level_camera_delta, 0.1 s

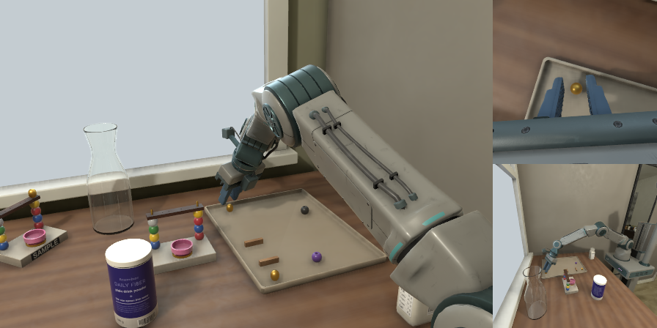R -54 497 1057, -34 86 37, 74 0 68, 28. Base. Camera 541, -1 36 93, 100 2 0

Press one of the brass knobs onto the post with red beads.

R500516500500500500500 B500500500
